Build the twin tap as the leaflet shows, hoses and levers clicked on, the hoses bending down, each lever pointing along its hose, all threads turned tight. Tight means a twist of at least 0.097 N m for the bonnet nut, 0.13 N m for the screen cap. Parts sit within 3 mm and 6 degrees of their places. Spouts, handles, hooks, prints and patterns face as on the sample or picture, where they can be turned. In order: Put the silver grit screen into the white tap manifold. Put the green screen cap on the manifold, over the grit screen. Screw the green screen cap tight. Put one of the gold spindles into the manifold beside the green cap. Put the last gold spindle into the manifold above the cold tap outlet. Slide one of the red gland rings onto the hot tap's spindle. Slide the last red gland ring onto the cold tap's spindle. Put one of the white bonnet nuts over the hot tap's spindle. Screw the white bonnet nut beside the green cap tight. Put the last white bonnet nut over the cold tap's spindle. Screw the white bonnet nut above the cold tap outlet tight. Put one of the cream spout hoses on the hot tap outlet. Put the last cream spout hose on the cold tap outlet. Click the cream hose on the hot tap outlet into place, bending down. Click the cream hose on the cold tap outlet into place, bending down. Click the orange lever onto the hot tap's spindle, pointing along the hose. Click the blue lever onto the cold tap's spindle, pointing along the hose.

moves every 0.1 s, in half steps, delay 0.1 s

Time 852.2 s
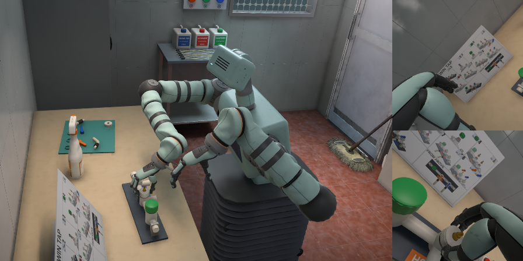C529 R471718519500600500402500482032t512516604i521561605m505560605e469655592 L509658462501600500596499529081t513510603i518411604m503410605e589652442

R502496502500480500500t501499500i500503500m500503500
R502498502500456500500t500495500i500506500m500506500
R500498502500432498500t500495500m500506500
R500498504500414498500i499504500
R500498504498408500500
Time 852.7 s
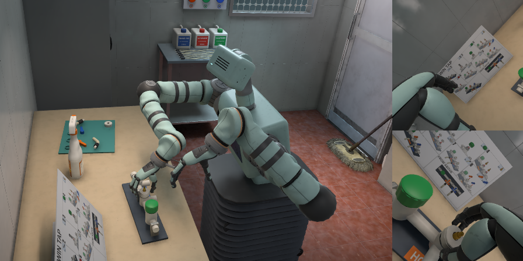C529 R471718519500600500410501456042t512512605i521567605m505567605e465660598 L509658462501600500596499529081t513510603i518411604m503410605e589652442

R502496502498406500500
R502496502500404500500
R500498502500406498500
R500498502498406498500
R500496502498406498500
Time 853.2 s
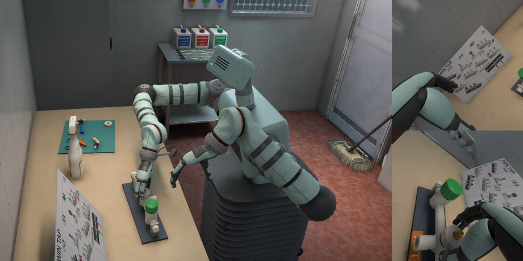C529 R471718520500600501477501403045t512510605i520568605m505568605e461671614 L509658462501600500596499529081t513510603i518411604m503410605e589653442

R500496502498406498500
R502498502498406500500
R502496502498406500500
R502496502500404500500
R504496502500406500500
